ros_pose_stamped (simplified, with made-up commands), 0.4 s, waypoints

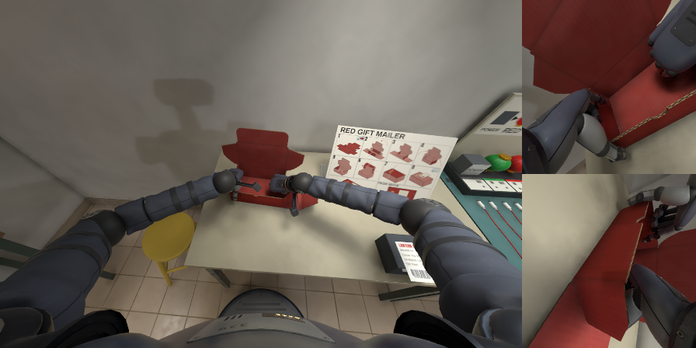R 582 -89 782, 45 -25 -86, 27 95 -13, 0, tips 16 34 107, 20 48 105, 6 46 63, -10 45 57, -22 42 50. L 563 101 830, 8 8 -99, -99 14 -7, 65, tips 15 7 123, 15 -104 124, 7 -43 74, -10 -41 66, -21 -39 60. Base. Head 0 50. Camera 121 0 1443, 65 0 -76, 0 -100 0
right_pose: {position: {x: 0.5817, y: -0.0893, z: 0.7818}, orientation: {x: 0.117, y: 0.957, z: -0.099, w: 0.245}}
right_gripper: {position: 0.0000}
right_thumb: {thumb_x: 0.0163, thumb_y: 0.0337, thumb_z: 0.1073}
right_index: {index_x: 0.0200, index_y: 0.0477, index_z: 0.1051}
right_middle: {middle_x: 0.0065, middle_y: 0.0460, middle_z: 0.0630}
right_ring: {ring_x: -0.0102, ring_y: 0.0448, ring_z: 0.0572}
right_little: {little_x: -0.0219, little_y: 0.0422, little_z: 0.0505}
left_pose: {position: {x: 0.5625, y: 0.1010, z: 0.8303}, orientation: {x: -0.654, y: 0.754, z: 0.006, w: 0.057}}
left_gripper: {position: 0.0654}
left_thumb: {thumb_x: 0.0153, thumb_y: 0.0069, thumb_z: 0.1230}
left_index: {index_x: 0.0154, index_y: -0.1043, index_z: 0.1242}
left_middle: {middle_x: 0.0066, middle_y: -0.0427, middle_z: 0.0740}
left_ring: {ring_x: -0.0102, ring_y: -0.0406, ring_z: 0.0663}
left_little: {little_x: -0.0213, little_y: -0.0388, little_z: 0.0599}
base: {forward: 0.0000, left: 0.0000, turn_left: 0.000}
head: {pan: 0.002, tilt: 0.874}

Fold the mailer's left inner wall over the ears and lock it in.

right_pose: {position: {x: 0.5806, y: -0.0913, z: 0.7636}, orientation: {x: 0.118, y: 0.959, z: -0.093, w: 0.241}}
right_thumb: {thumb_x: 0.0203, thumb_y: 0.0584, thumb_z: 0.0914}
right_index: {index_x: 0.0230, index_y: 0.0345, index_z: 0.0951}
right_middle: {middle_x: 0.0065, middle_y: 0.0445, middle_z: 0.0624}
right_ring: {ring_x: -0.0100, ring_y: 0.0428, ring_z: 0.0560}
right_little: {little_x: -0.0214, little_y: 0.0418, little_z: 0.0508}
left_pose: {position: {x: 0.5635, y: 0.1022, z: 0.8303}, orientation: {x: -0.658, y: 0.751, z: 0.011, w: 0.059}}
left_gripper: {position: 0.0658}
left_thumb: {thumb_x: 0.0163, thumb_y: 0.0069, thumb_z: 0.1230}
left_index: {index_x: 0.0155, index_y: -0.1052, index_z: 0.1242}
left_middle: {middle_x: 0.0063, middle_y: -0.0440, middle_z: 0.0744}
left_ring: {ring_x: -0.0102, ring_y: -0.0396, ring_z: 0.0694}
left_little: {little_x: -0.0210, little_y: -0.0388, little_z: 0.0599}
head: {pan: 0.003, tilt: 0.872}
